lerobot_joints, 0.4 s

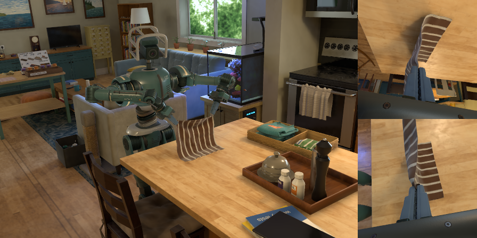R joints 113 54 -109 103 129 -57 126, 472 -136 200, 8 62 -78, 100 0 10, 2. L joints 80 50 -66 102 107 -76 -42, 477 125 196, 7 -59 -80, 100 -1 9, 2. Torso joints 460. Base. Camera 1922 -1151 843, -77 55 -33, 60 80 -5
{"right_j1.pos": 113.0, "right_j2.pos": 53.8, "right_j3.pos": -109.4, "right_j4.pos": 102.9, "right_j5.pos": 129.0, "right_j6.pos": -56.8, "right_j7.pos": 126.0, "right_grip.pos": 2, "left_j1.pos": 80.1, "left_j2.pos": 50.0, "left_j3.pos": -66.3, "left_j4.pos": 101.6, "left_j5.pos": 106.6, "left_j6.pos": -76.0, "left_j7.pos": -41.7, "left_grip.pos": 2, "t1.pos": 459.8, "forward.pos": 0.0, "left.pos": 0.0, "turn_left.pos": 0.0}

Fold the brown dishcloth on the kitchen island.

{"right_j1.pos": 115.1, "right_j2.pos": 58.5, "right_j3.pos": -113.9, "right_j4.pos": 113.1, "right_j5.pos": 124.6, "right_j6.pos": -51.4, "right_j7.pos": 129.5, "right_grip.pos": 5, "left_j1.pos": 76.2, "left_j2.pos": 55.7, "left_j3.pos": -66.2, "left_j4.pos": 112.0, "left_j5.pos": 104.4, "left_j6.pos": -71.5, "left_j7.pos": -39.2, "left_grip.pos": 0, "t1.pos": 458.3, "forward.pos": 0.0, "left.pos": 0.1, "turn_left.pos": 0.0}
